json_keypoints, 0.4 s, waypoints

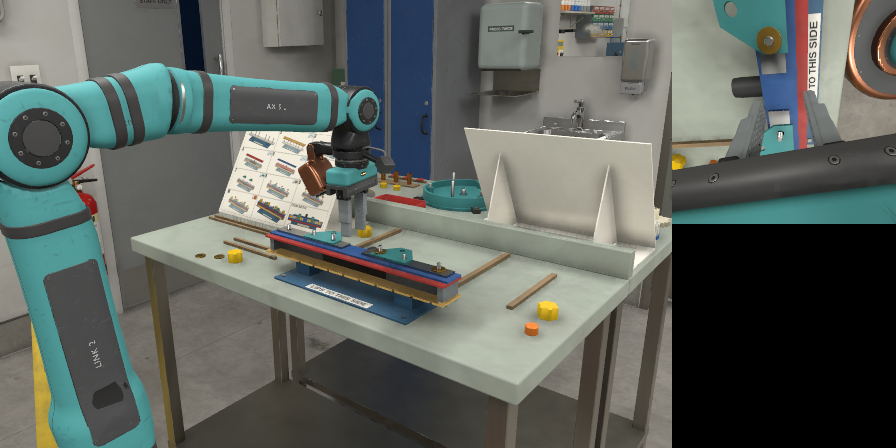R 515 -159 133, 0 -1 -100, -99 10 0, 41. Base. Camera -461 -635 477, 85 44 -30, 46 -89 -3
{"arm": {"points": [514.9, -158.6, 253.4, 545.6, -162.3, 133.5, 485.3, -156.1, 133.2]}, "base": [0.0, 0.0, 0.000]}

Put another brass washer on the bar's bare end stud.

{"arm": {"points": [530.7, 28.0, 258.4, 560.5, 22.5, 138.3, 500.8, 33.1, 138.4]}, "base": [0.0, -0.2, 0.000]}
